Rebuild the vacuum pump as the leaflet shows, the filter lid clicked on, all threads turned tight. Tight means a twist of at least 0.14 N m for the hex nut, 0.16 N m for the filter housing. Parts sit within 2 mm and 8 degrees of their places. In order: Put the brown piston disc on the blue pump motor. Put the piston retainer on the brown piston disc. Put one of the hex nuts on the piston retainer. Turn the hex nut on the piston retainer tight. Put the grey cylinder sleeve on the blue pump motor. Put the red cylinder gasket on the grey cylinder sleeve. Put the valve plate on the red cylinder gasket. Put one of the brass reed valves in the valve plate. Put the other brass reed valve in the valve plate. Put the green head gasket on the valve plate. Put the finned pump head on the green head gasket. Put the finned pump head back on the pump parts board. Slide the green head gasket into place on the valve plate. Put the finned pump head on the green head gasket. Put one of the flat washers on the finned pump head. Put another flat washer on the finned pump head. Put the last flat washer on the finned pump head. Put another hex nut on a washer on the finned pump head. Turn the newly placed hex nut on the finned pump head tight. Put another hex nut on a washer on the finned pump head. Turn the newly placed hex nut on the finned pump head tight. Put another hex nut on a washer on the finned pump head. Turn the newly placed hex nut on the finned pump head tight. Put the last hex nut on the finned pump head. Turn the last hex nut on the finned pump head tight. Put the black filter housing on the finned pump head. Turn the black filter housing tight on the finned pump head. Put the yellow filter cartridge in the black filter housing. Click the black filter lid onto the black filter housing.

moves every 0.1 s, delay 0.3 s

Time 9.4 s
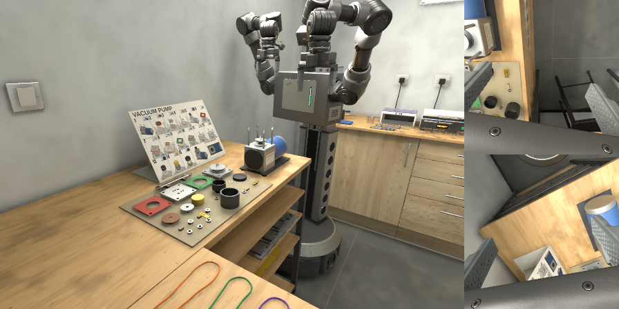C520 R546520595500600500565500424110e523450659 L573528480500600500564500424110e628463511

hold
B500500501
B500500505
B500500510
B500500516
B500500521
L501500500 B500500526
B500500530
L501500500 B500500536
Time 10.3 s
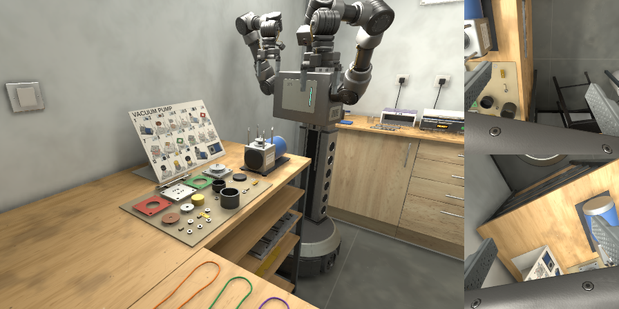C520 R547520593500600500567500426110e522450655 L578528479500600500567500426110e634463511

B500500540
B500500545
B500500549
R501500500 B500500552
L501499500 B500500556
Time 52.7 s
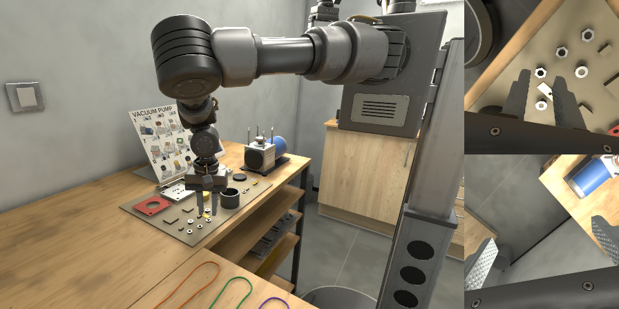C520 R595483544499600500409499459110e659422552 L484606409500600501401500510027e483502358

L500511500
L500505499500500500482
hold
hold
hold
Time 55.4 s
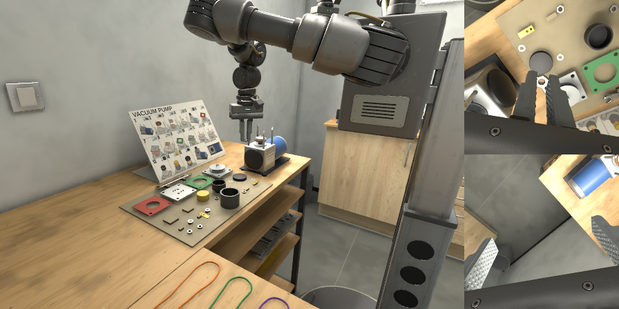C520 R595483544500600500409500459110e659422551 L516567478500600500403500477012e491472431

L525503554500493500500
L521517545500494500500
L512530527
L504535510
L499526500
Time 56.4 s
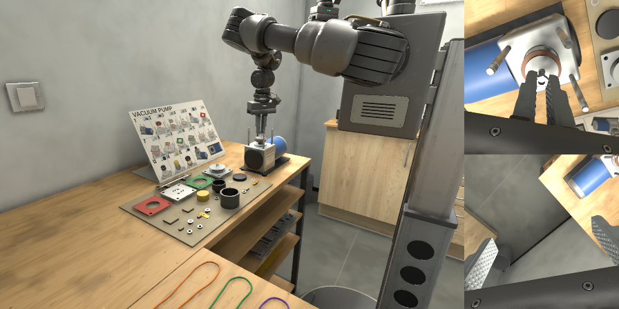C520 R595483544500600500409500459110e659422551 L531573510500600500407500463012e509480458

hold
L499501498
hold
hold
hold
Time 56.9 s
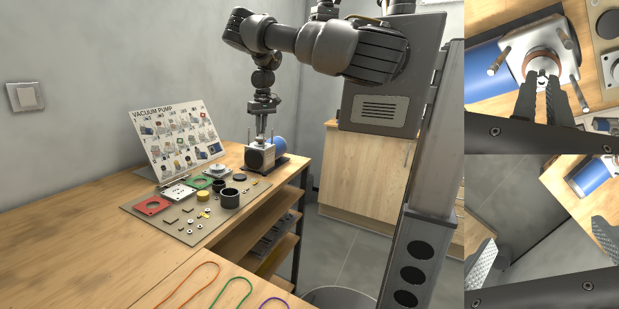C520 R595483544499600500409499459110e659422551 L531573510500600500407500463012e509480458

hold
L500501500
L500502500
L500503500
L500504500
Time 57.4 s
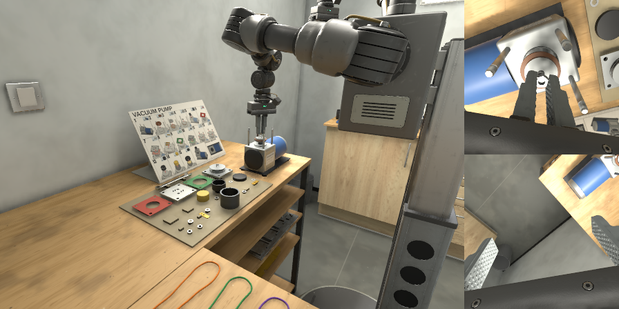C520 R595483544499600500409499459110e659422551 L531573510500600500407500463012e508481458

L500504500
L500505500
L500505500
L500505500
hold
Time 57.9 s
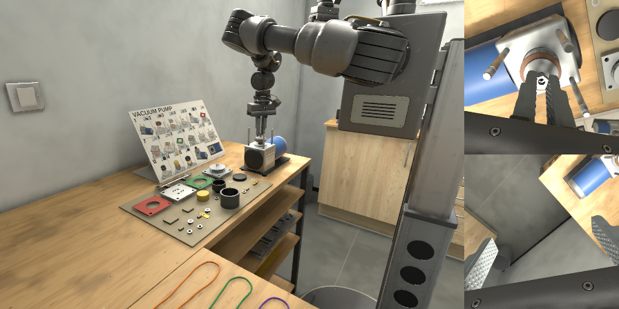C520 R595483544499600500409499459110e659422551 L531574510500600500407500463012e508482458

L500500499
hold
hold
hold
hold
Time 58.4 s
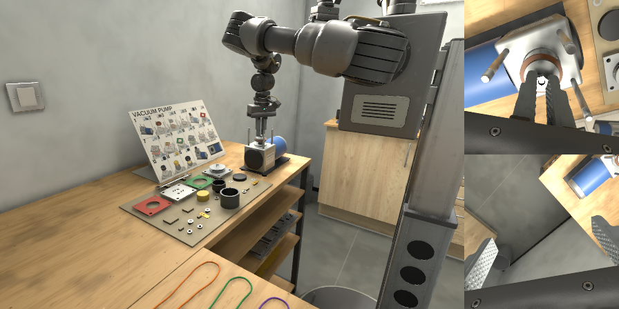C520 R595483544499600500409499459110e659422551 L531576510500600500407500463012e508483458

hold
L500500499500525500500
L500500499500550500500
L500500499500564500500e507484502
L500500499500566500500
L500500499500566500500
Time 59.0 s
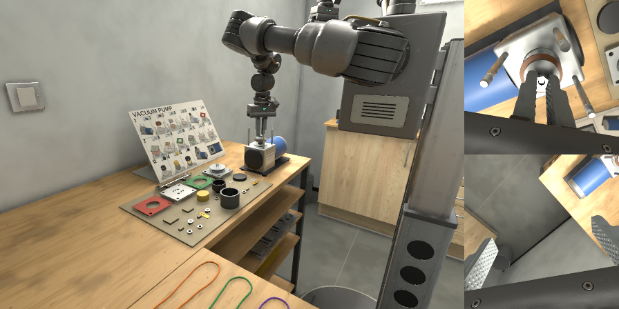C520 R595483544499600500409499459110e659422551 L531576510500600500400500493012e509481458

L500500499500566501500e511483504
L500500499500565501500
L500500499500566501500e509488503
L500500499499567501500e504495501
L500500499500567500500e502499501
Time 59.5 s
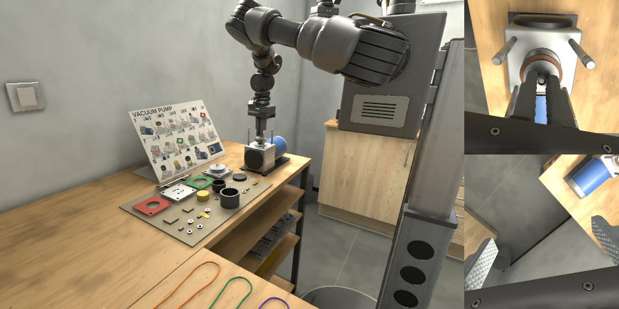C520 R595483544500600500409499459110e659422551 L531576510500600500449500586012e513473460

L500500499500567500500e499502500
L500500499500566500500e500500500
L500500499500566500500e500500500
L500500499500566500500e499501500
L500500499500566500500e500500500
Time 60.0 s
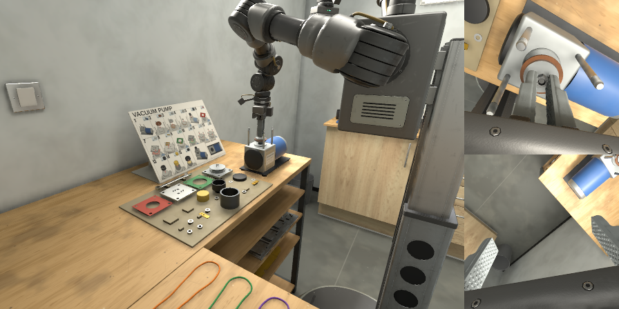C520 R595483544499600500409499459110e659422551 L531576510500600500564500576012e514472460

L499500499500566500500e500500500
L499500499500567500500e500501500
L499500499500567500500e501498500
L499500499500566500500e500500500
L499500499500566501500e499501500
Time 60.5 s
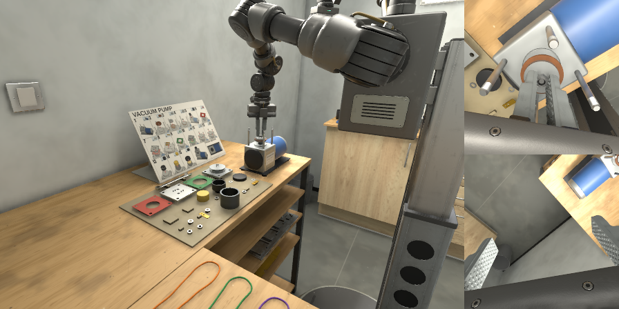C520 R595483544499600500409499459110e659422551 L531576510500600500599500487012e514472460

L499500499500566500500e499501500
L499500499500567500500e499501500
L500500499500566500500
L500500499500562500500
L500500499500541500500
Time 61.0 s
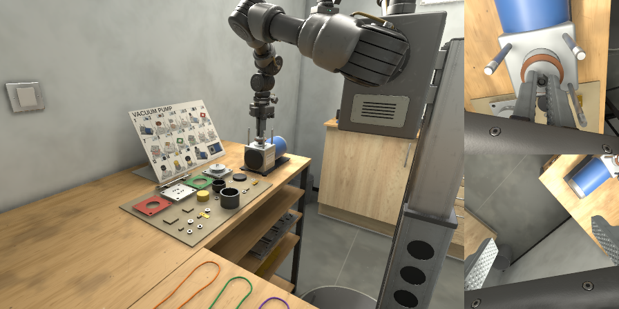C520 R595483544499600500409499459110e659422551 L531576510500600500531500405012e514472460

L499500499500518501500
hold
hold
L499500499500500500510
L499500499500500500507
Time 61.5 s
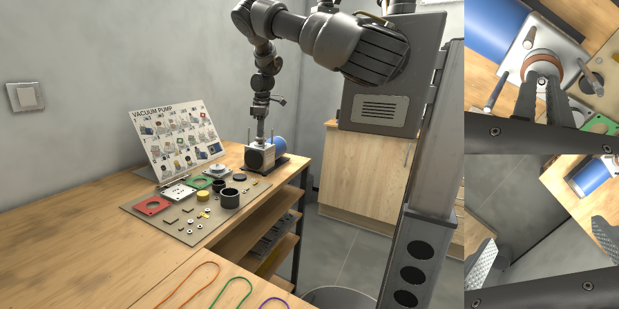C520 R595483544499600500409499459110e659422552 L531576510500600500473500404012e516469461

hold
hold
L501500500500495500500
L501500501500475500500
L501500501500453500500
L500500500500440500500
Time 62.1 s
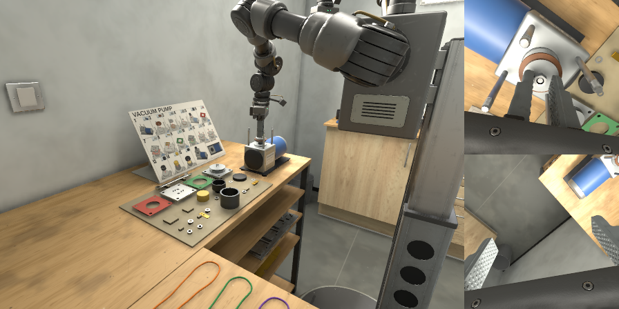C520 R595483544499600500409499459110e659422551 L531576510500600500474500403019e516469460

L500500499500436500500
L499500499500436500500
L500500500500436500500
L500500500500436500500
L500500500500435500500
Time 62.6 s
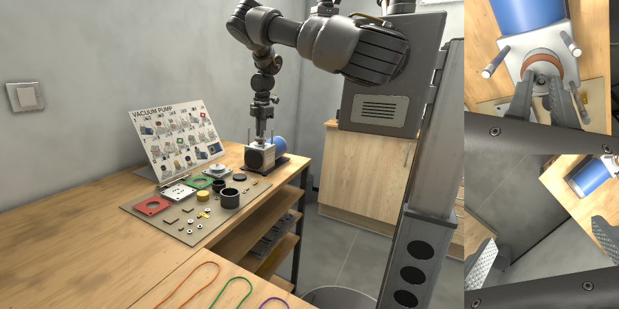C520 R595483544499600500409499459110e659422552 L531576510500600500563500422019e511476459

L500500500500436500500
L500500500500436500500e497509499
L500500500500435500500e498504499
L501500500500435500500e500500500
L501499500500436500500e500500500
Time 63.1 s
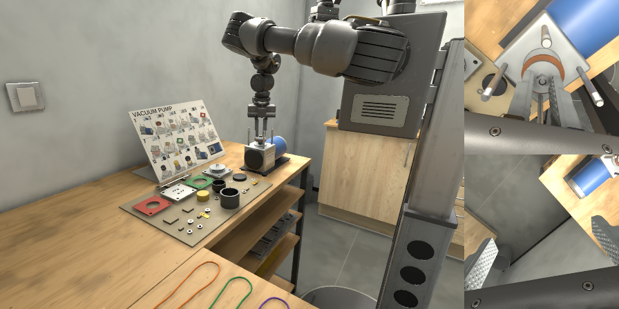C520 R595483544499600500409499459110e659422551 L531576510500600500598500520019e508484458

L501500499500435500500e500500500
L500500499500436500500e499500499
L500500500500435500500e501497500
L500500500500435500500
L500499500500435500500e500499500
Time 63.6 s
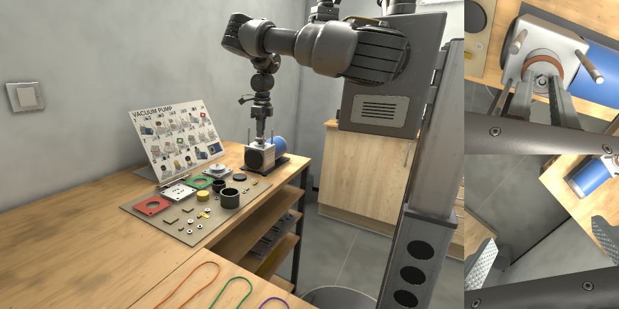C520 R595483544499600500409499459110e659422551 L531576510500600500528500596019e508484458

L500500500500435500500e500500500
L499500500500435500500e502496501
L500500500500435500500
L500499500500436500500e500500500
L500500499500436500500e500500500
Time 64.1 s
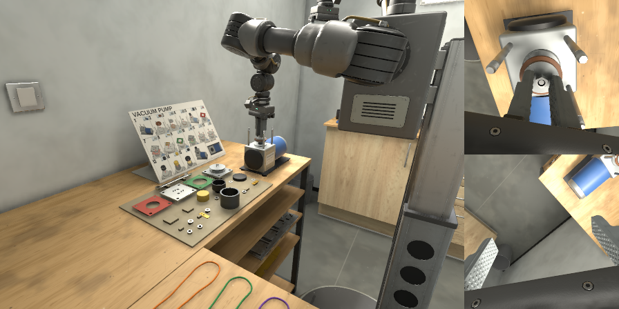C520 R595483544499600500409499459110e659423551 L531576510500600500428500569019e508484458

L500500499500439500500e501496500
L501500500500459500500
L500500500500482500500
hold
hold
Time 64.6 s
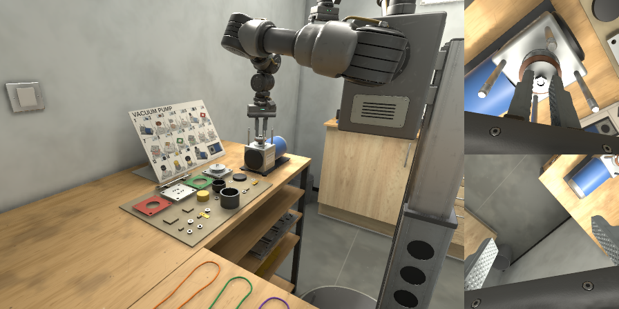C520 R595483544499600500409499459110e659423551 L531576510500600500402500478019e508484458

hold
L500500500500500500489
hold
hold
hold
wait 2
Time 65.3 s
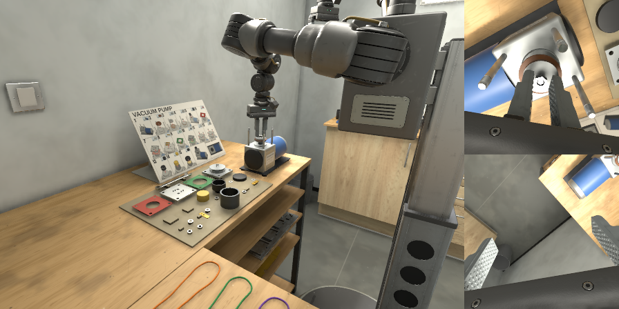C520 R595483544499600500409499459110e659422551 L531576510500600500403500475013e508484458

L500500500500513500500
L500500499500536500500e503489500
L500500499500555500500
L500500499500563500500
L500500499500565500500e508483502
L500500499500565500500
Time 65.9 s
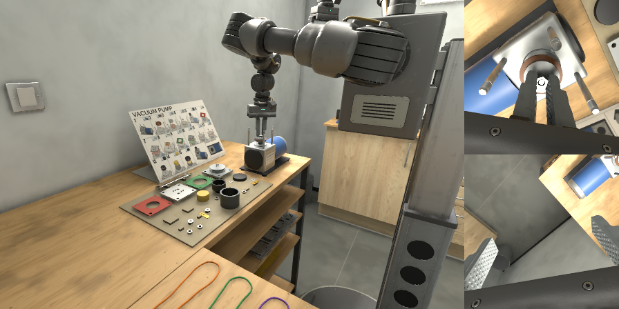C520 R595483544499600500409499459110e659422551 L531576510500600500400500504012e509481458

L500500499500565500500
L500500499500564501500
L500500499500565501500e507491503
L500500499500565501500e505494502
L500500499500564500500e502497501
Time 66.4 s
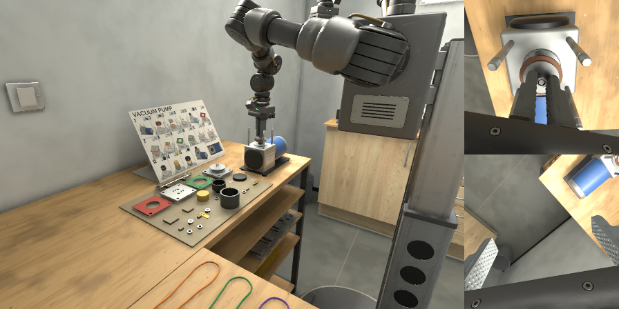C520 R595483544499600500409499459110e659423551 L531576510500600500467500594012e513474459

L500500499500564500500e501500501
L500500499500565500500e501500501
L500500499500565500500e500501500
L500500499500565501500e500500500
L500500499500565501500e500500500
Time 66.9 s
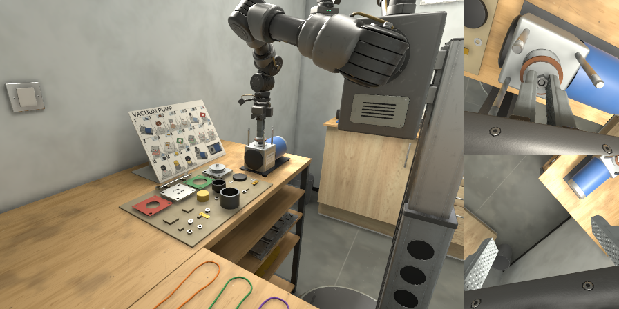C520 R595483544499600500409499459110e659422551 L531576510500600500561500580012e514472460

L500500499500564500500e499501500
L500500499499564500500e500500500
L500500499500565500500e500500500
L499500499500564500500e499500499
L499500499500564500500e500500500
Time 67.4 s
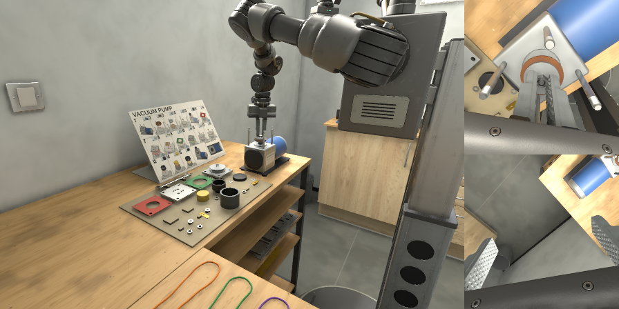C520 R595483544499600500409499459110e659422551 L531576510500600500596500472012e514472460

L499500499500565501500e500500500
L499500499500565501500e499502500
L499500499500565500500
L499500499500552500500
L499500499500528501500
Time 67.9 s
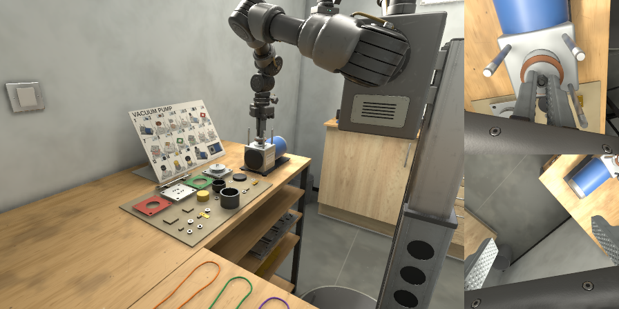C520 R595483544499600500409499459110e659422551 L531576510500600500530500405012e514472460

hold
hold
hold
L499500499500500500510
L499500499500500500507
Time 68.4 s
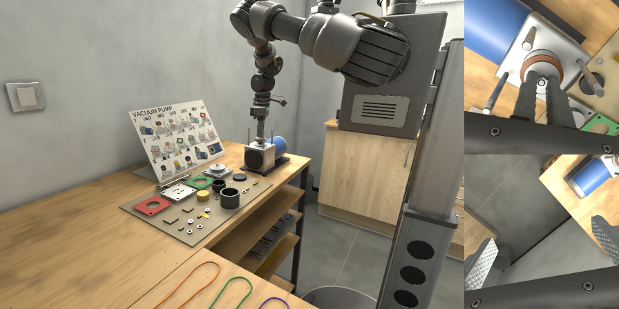C520 R595483544499600500409499459110e659422551 L531576510500600501473500404012e515471460

hold
hold
L501500501500487500500
L501500501500464500500
L500500500500444500500
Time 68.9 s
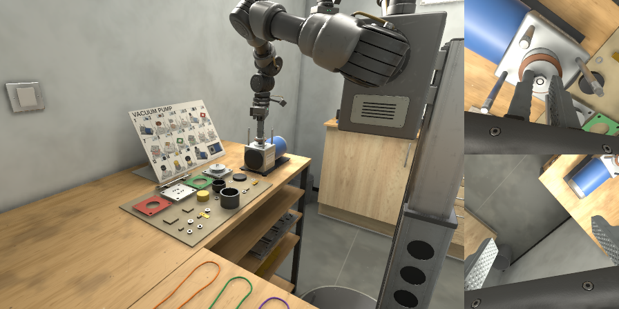C520 R595483544500600500409499459110e659422551 L531576510500600500473500404019e515471460

L500500500500437500500
L499500499500436500500
L500500500500435500500
L500499500500435500500
L500500500500435500500
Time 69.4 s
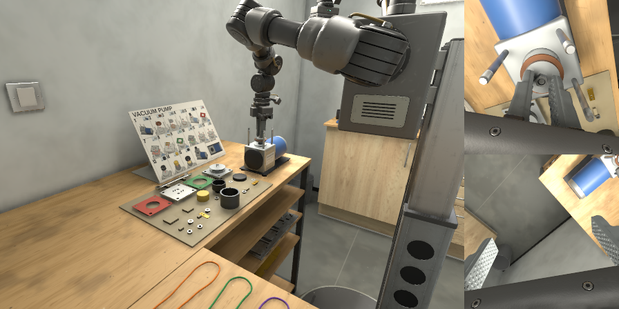C520 R595483544499600500409499459110e659422551 L531576510500600500554500416019e511477459

L500500499500435500500
L500500500500435500500e497508499
L500500500500436500500e498504499
L501500500500435500500e500499500
L501500500500435500500e498503499
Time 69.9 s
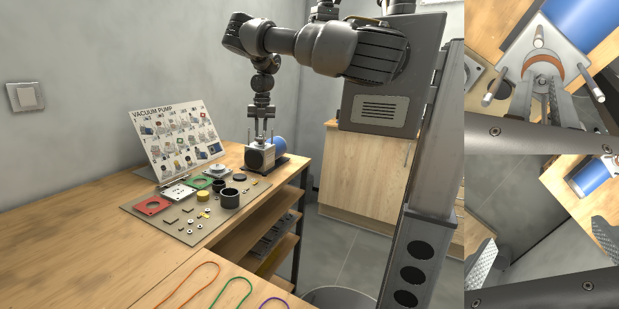C520 R595483544499600500409499459110e659422551 L531576510500600500600500509019e508484458

L500500500500435500500e501497500
L500500500500435500500
L500499499500435500500e501497500
L500500499500436500500e499499499
L499500499500435500500e500498500
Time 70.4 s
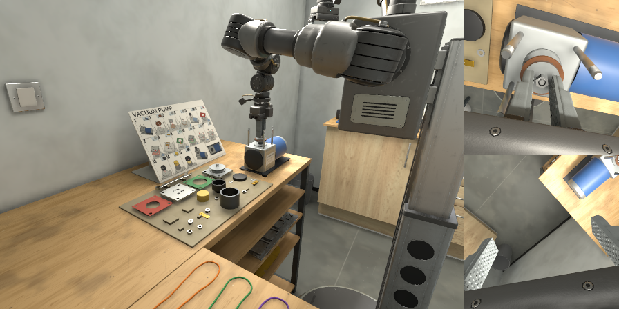C520 R595483544499600500409499459110e659423551 L531576510500600500538500592019e508484458

L500500500500435500500e500500500
L500500500500434500500e500500500
L500500500500435500500e501501501
L500500500500435500500e500501500
L500500500500436500500e501497500
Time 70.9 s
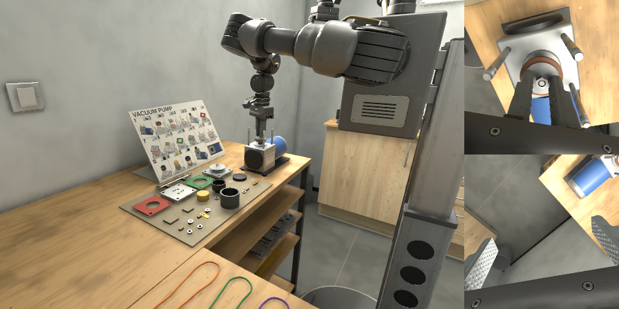C520 R595483544499600500409499459110e659422551 L531576510500600500436500577019e508484458

L501499500500435500500
L501499500500448500500e499504500
L500500500500471500500
hold
hold
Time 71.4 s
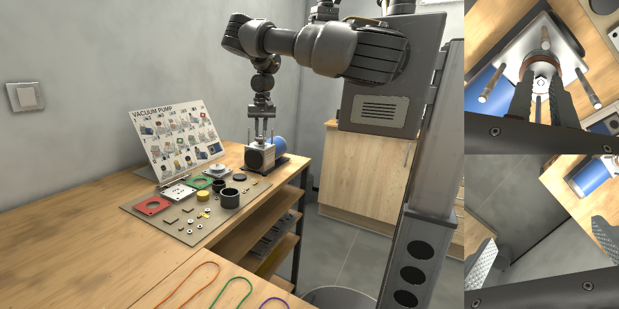C520 R595483544499600500409499459110e659422551 L531576510500600500401500483019e508485458

hold
L500500499500501500489
hold
L500500500
hold
hold
